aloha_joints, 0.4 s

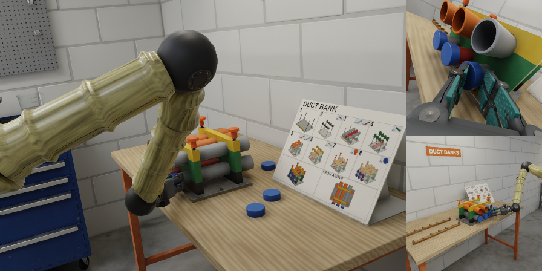R joints 126 47 15 129 -25 65 131, 737 -285 60, 97 15 -18, 19 -97 17, 30. Torso joints 566. Base. Camera -252 -975 526, 84 48 -25, 47 -88 -10
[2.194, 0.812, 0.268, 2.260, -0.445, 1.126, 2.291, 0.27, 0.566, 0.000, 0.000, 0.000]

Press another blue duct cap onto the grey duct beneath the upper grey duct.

[2.215, 0.833, 0.250, 2.279, -0.481, 1.095, 2.287, 0.24, 0.566, 0.000, 0.000, 0.003]
